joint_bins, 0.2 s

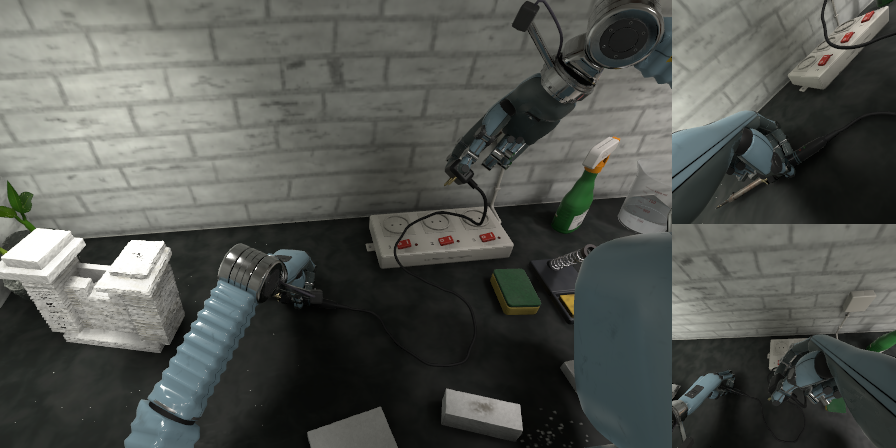R joints 134 65 -79 91 -65 78 -85, 573 1 316, -38 67 -64, 79 -14 -60, 29, tips 16 67 127, 26 112 128, 7 113 128, -10 65 58, -22 62 51. L joints 36 64 -2 113 63 -75 18, 595 263 20, -15 -2 -99, -95 29 14, 13, tips 16 -72 126, 25 -102 127, 7 -102 127, -10 -65 58, -22 -62 51. Torso joints 190. Camera 79 249 642, 76 -8 -65, -11 -99 0

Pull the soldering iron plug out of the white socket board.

136 146 124 148 142 120 187 33 128 128 128 128 128 128 128 128 128 128 128 128 128 128 128 113 126 139 133 128 143 119 0 128 128 128 128 128 128 128 128 128 128 128 128 128 128 128 128
